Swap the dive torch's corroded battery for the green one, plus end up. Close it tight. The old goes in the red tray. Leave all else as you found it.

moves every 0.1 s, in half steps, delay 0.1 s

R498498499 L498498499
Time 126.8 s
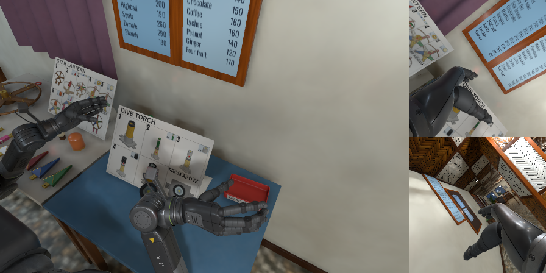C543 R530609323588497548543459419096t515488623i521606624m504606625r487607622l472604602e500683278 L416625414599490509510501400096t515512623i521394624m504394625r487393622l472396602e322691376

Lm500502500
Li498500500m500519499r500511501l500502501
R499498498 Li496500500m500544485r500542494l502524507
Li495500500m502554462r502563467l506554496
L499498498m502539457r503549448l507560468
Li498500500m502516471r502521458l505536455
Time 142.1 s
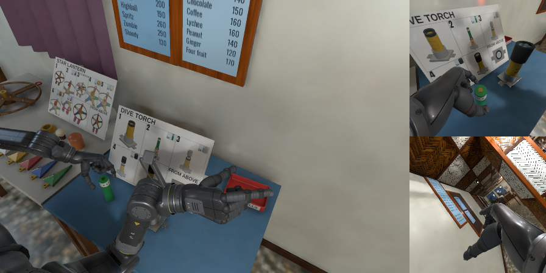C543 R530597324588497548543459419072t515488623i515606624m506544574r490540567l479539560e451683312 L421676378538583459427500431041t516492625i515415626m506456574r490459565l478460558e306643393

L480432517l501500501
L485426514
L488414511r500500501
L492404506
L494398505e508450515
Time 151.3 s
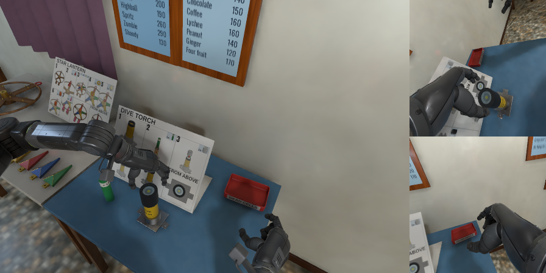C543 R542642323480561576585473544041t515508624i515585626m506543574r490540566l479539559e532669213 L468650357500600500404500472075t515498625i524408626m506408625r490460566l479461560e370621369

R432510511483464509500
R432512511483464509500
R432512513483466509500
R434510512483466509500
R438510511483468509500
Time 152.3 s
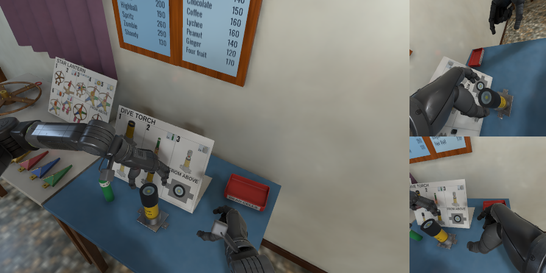C543 R514647326441571539556500583041t515508624i515585626m506543574r490540566l479539559e542660224 L468650357500600500404500472075t515498625i524408626m506408625r490460566l479461560e370621369

hold
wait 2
L496498501
R496496499
hold
hold
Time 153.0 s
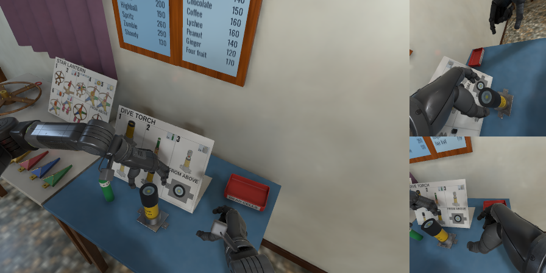C543 R514647326441571539556500583041t515508624i515585626m506543574r490540566l479539559e542660224 L467650357500600500404500472075t515498625i524408626m506408625r490460566l479461560e370621369

hold
L498498499500524500500
L496498499500550500500
L496498501500578500500
L496500499500596500500
R498498499 L498498499500608500500
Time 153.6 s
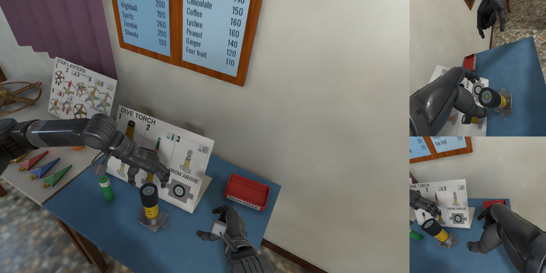C543 R514647326441571539556500583041t515508624i515585626m506543574r490540566l479539559e542660224 L467650357499600500400499501075t515498625i524408626m506408625r490460566l479461560e369622369

L496498499500616500500
L496498499501620498500
L496498499501624498500
L496498499500624500500e607486490
L497496497500626500500e606456487
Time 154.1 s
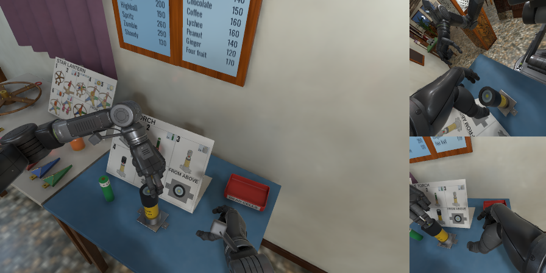C543 R514647326441571539556500583041t515508624i515585626m506543574r490540566l479539559e542660224 L467650358500600500443500582075t515498625i524408626m506408625r490460566l479461560e384625369

L497498497500612500500e587432486
L496496499500588500500e564426488
L495496503502556501500e541444489
L495498503502528501500
hold
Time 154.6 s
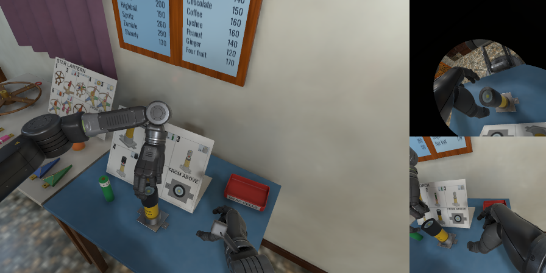C543 R514647326441571539556500583041t515508624i515585626m506543574r490540566l479539559e542660224 L467649357500600500522501598075t515498625i524408626m506408625r490460566l479461560e402612366

hold
hold
hold
L499512498501506498500t500498500i500502500m500503500e500494500
L498526499501512498500i500501500m500502500e509490498
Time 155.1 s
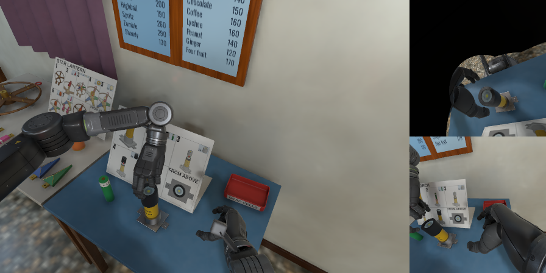C543 R514647326441571539556500583041t515508624i515585626m506543574r490540566l479539559e542660224 L466650358500600500525500597075t515498625i524408626m506408625r490460566l479461560e403612366

L498540501500518500500t501488500i500505500m500507499r500500498l500500498e512492495
L498544501500522500500t500497500i500503500m500504500r500500499l501500500e516496494
L498546499500524500500t500498499i500503499m500503500r500500501e521506494
L498544499500522500500t500499500i500501500m500502501r500500501l500500501e516514494
L498536499500518500500t500487499i500505500m500507499r500500498l500500498
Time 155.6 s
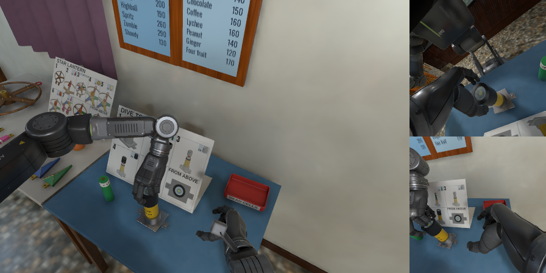C543 R514647326441571539556500583041t515508624i515585626m506543574r490540566l479539559e542660224 L467660358500600500541500591063t515492624i524413625m506414625r490460566l479461560e406611365

L496528499500512500500t499500500i500502500m500501500r499500500l500501500
L496512499t500503500m500498500r500500501l500500501
Lt500505500r500500501l500500501
L498498499500502500500
Lt500497500i500503500m500503500
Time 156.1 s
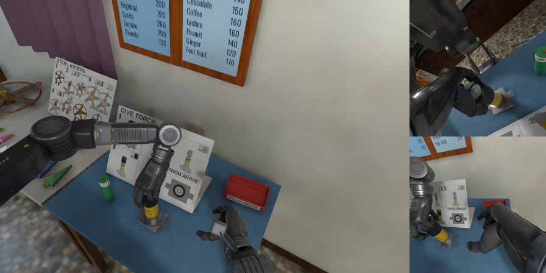C543 R514647326441571539556500583041t515508624i515585626m506543574r490540566l479539559e542660224 L466665358500600500547500588061t515491624i524415625m506415625r490460566l479461560e407613364

L498498499t500495500i500505500m500505500
Lt500495500i500505500m500505500
Lt500495500i500505500m500505500
Lt500499500i500501500m500501500
Lt501489499i499505500m500505499r500500499l500500499
Lt501477497i499510499m500510498r500500497l501500497
Lt502469493i499515497m500514496
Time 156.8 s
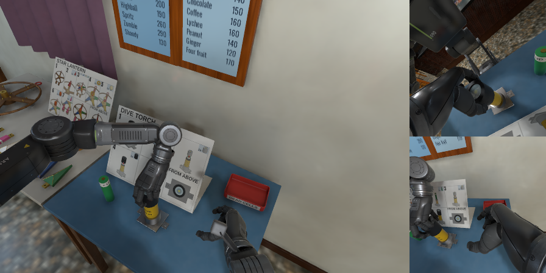C543 R514647326441571539556500583041t515508624i515585626m506543574r490540566l479539559e542660224 L466665358500600500548500588053t515488624i524420625m506420625r490460566l479461559e408613364

Li499515498r500500497l501499497
Lt502469493i499517497m500516496r500500497
Lr500500497l500500498
Lr500500497l500500498
hold
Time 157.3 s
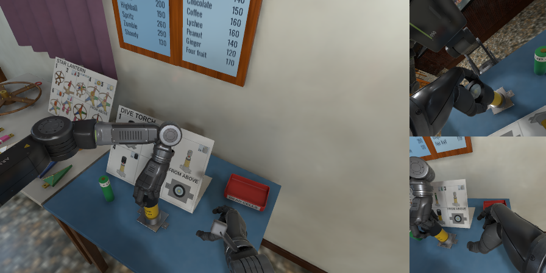C543 R514647326441571539556500583041t515508624i515585626m506543574r490540566l479539559e542660224 L467665358500600500548500588050t515486624i524421625m507421625r490460561l479460555e408613364

Lr500499497l500499498
L496498499500484500500
L496498499501456498500
L498498499501424498500r500499499l500499498e440504520
L498498499501398498500t507469493i497515498
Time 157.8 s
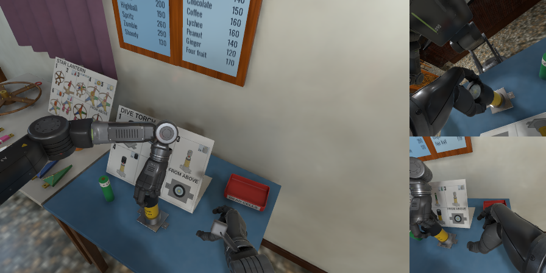C543 R514647326441571539556500583041t515508624i515585626m506543574r490540566l479539559e542660224 L466665358500600500532500595050t511486624i525422625m508420625r490459557l478459552e405614365

L500498500500380500500e395500523
L500498500499374498500t510469493m498517496r499499499
L500498500501374498500e384486512
L498498501501376498500
L496498499501388498500e411454497
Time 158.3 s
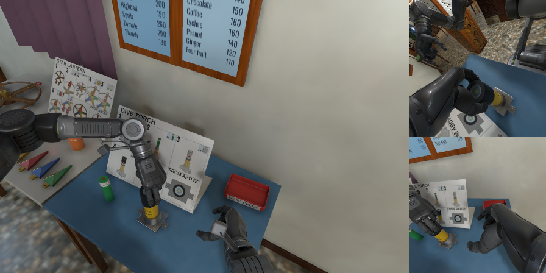C543 R514647326441571539556500583041t515508624i515585626m506543574r490540566l479539559e542660224 L467665358499600501439499579050t517486625i524421625m506421625r490458556l478458551e381614370

L496498499501402498500
L498498499500412500500e459434490
L498498499500418500500t501469492m500515496r500499499
L496498499500424500500
L497498497500426500500e500468494
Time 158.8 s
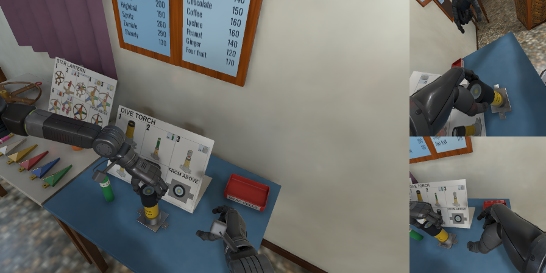C543 R514647326441571539556500583041t515508624i515585626m506543574r490540566l479539559e542660224 L466665358500600500401500512050t517486624i524421626m506421625r490457556l478458551e367601368

L497498497500426500500e504504501
L498498499500416500500e515522506
L498498499500406500500
L498498499500396500500
L498498499500386500500
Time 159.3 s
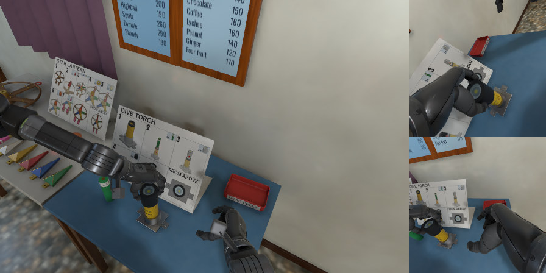C543 R514647326441571539556500583041t515508624i515585626m506543574r490540566l479539559e542660224 L466665358500600500415500447050t516486624i524421626m507421625r490457556l478458551e370600368

L498498499500378500500e610492495
L500498500500374500500
L498498499499372502500e623498480
L498498499499374502500e615482469
L498498499499374502500e607468461
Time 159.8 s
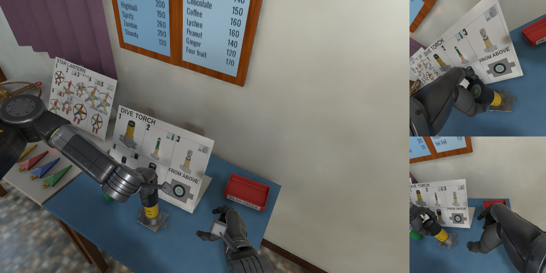C543 R514647326441571539556500583041t515508624i515585626m506543574r490540566l479539559e542660224 L466665358501600500501500400050t515486624i524421626m507421625r490457556l478458551e394600367

L498498499499376502500e594466457
L496498499499382502500t502482498i499509499m500509499e578458454
L498496499498398499500t500498500i500501500m500501500e557468462
L498496499500426500500t500501500i500499500m500499500
L498498499500460500500t500501500i500498500m500499500
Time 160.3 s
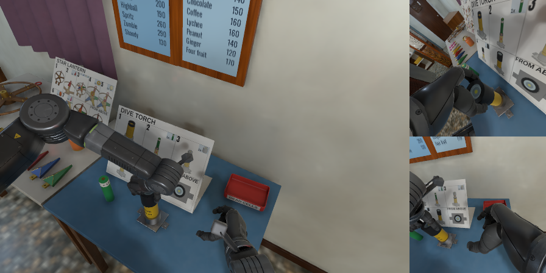C543 R514647326441571539556500583041t515508624i515585626m506543574r490540566l479539559e542660224 L467664358500600500582500442053t515488624i524420626m507420626r490457556l478458551e415591357

L496498499500500500500t501502500i500498500m500499500
L498498499499540498500t501502500i500498500m500498500
L498498499499574498500t501505500i500496500m500495500r500501502l500501501
L498498499500600500500t500502500i499497500m500497500r500502506l501502505
L496498499500616500500r500501504l500501504
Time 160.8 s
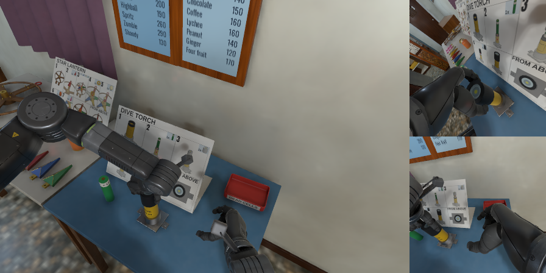C543 R514647326441571539556500583041t515508624i515585626m506543574r490540566l479539559e542660224 L467665358500600500567500426061t516492624i524416626m507415626r490458557l478459551e414590357

L496498499500624500500t500499500r500502504l501502504e422476523
L496498499500624500500r500501505l501501504
L498496499500624500500l501500504e397486524
L498496499500622500500t499499500
L498496499501624498500r500500502e384506518
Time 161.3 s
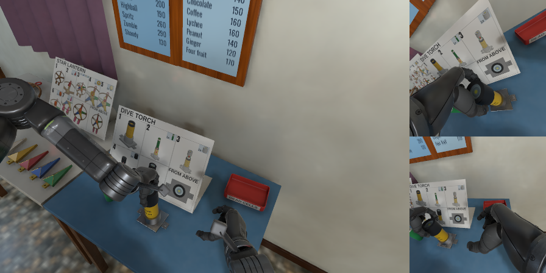C543 R514647326441571539556500583041t515508624i515585626m506543574r490540566l479539559e542660224 L467664358499600500471500404061t516492624i523415626m507415626r490460565l479461559e395586363

L496500499501618498500r500500501l500500501
L496498501499604498500e415510504
L496500501498592499500
L499498502498582499500
L500498500500574500500
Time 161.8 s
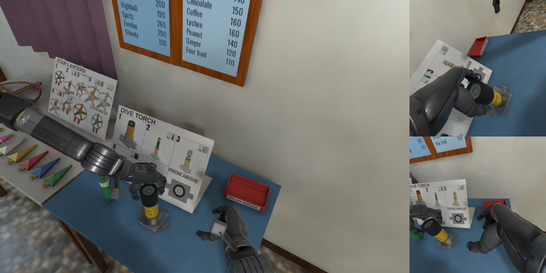C543 R514647326441571539556500583041t515508624i515585626m506543574r490540566l479539559e542660224 L466665358499600500410499457061t515491624i523415626m507415626r490460566l479461560e373587365

L500498500501568498500
L498498501501566498500e483558514
L498498501500570500500e486588521
L496498501500576500500
L498498499500584500500
